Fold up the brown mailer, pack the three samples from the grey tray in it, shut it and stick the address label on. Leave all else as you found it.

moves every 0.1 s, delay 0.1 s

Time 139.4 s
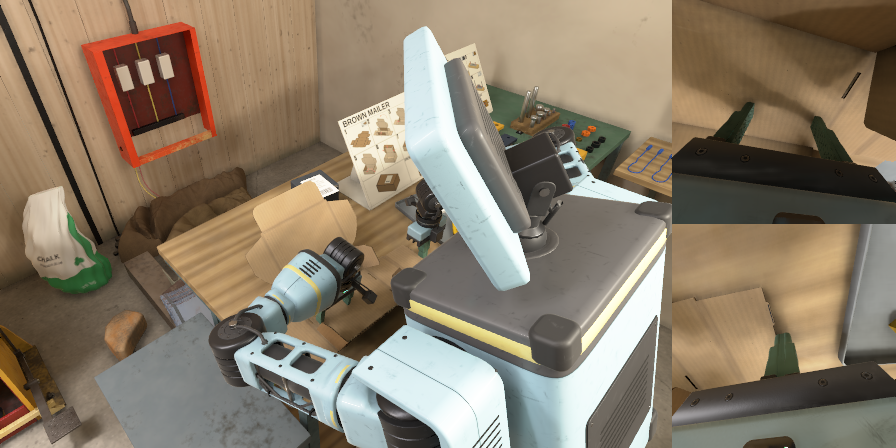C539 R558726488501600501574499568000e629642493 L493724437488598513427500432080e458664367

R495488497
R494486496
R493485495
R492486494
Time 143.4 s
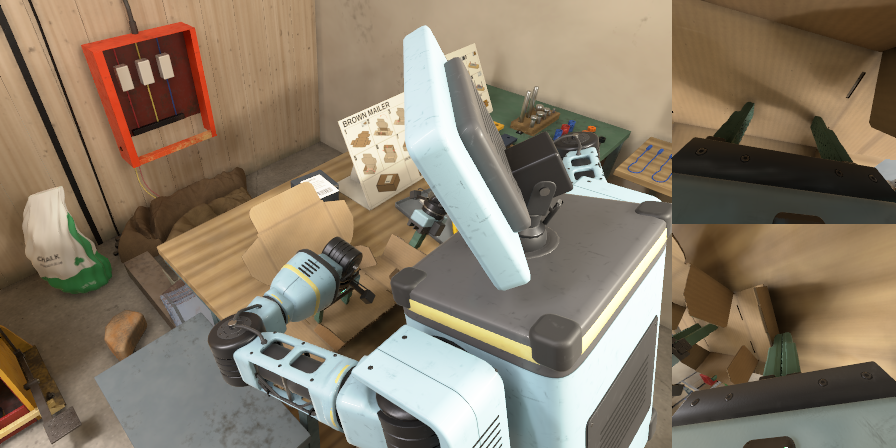C539 R547716479459587472563549560000e642643490 L492724438488598513427500432080e458663366

R493510493497500504500
R493514494502501501500
R494516496506501495500e485499505
R496516497507500492500e479496507
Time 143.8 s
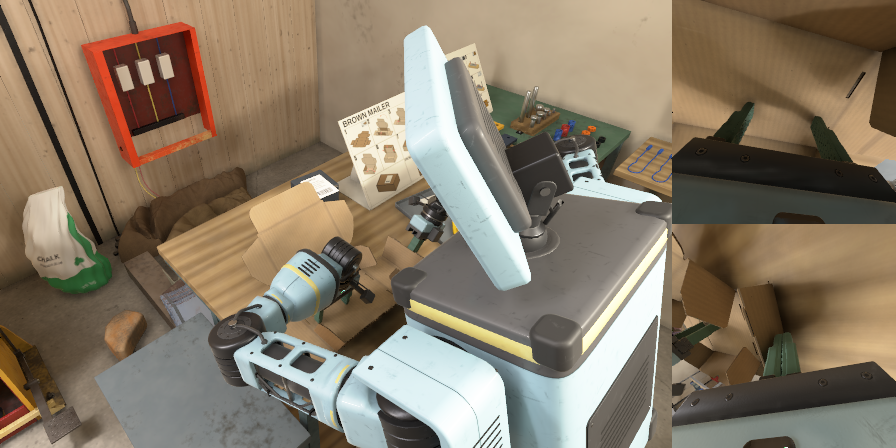C539 R545720477457585472562551559000e641645490 L492724438488598513427500432080e458663366

R496510498505500494500e485497505
Re494501502
R498502499
R498502499500500500500
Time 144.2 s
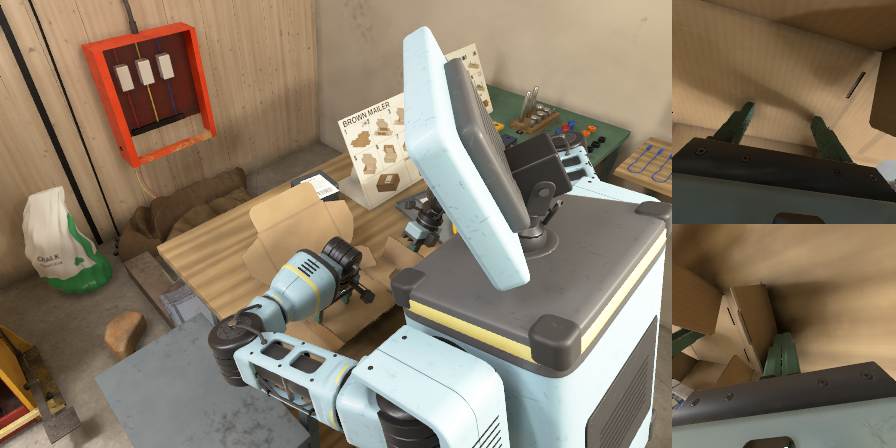C539 R544723477463590477566543562000e636644492 L492724438488598513427500432080e457663367

hold
hold
R497501499
R496500498500500500500
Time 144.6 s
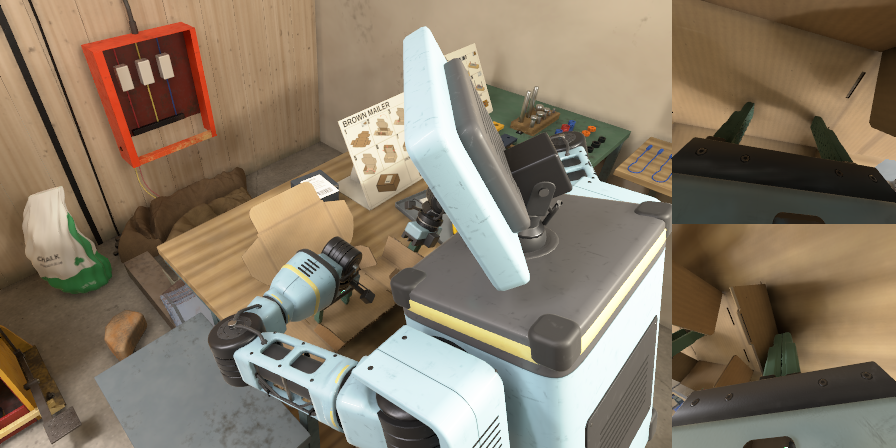C539 R544723476463590477566543562000e636644492 L492724438488598513427500432080e457664367

R496496497501500500500
R495491497502501501500
R494487495502501501500
R492484494502501502500
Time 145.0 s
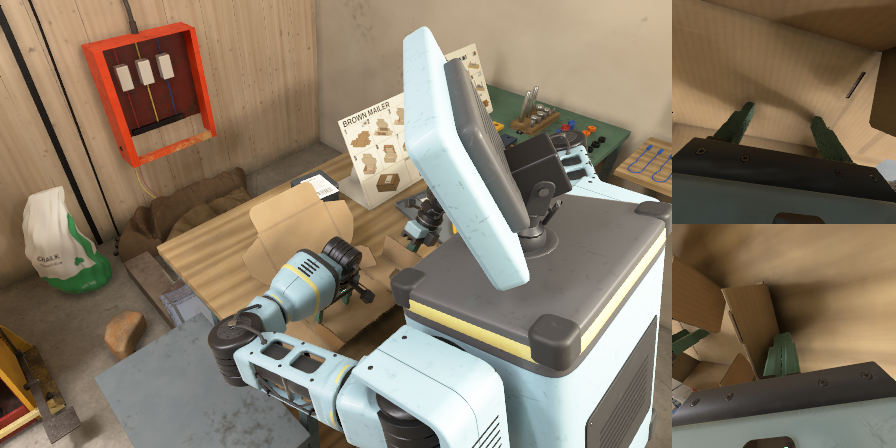C539 R544721476462590480566542562000e636643492 L492724438488598513427500432080e457664366

R490482492503501502500
R488480489504501502500
R485481486504502502500
R483484485504502502500
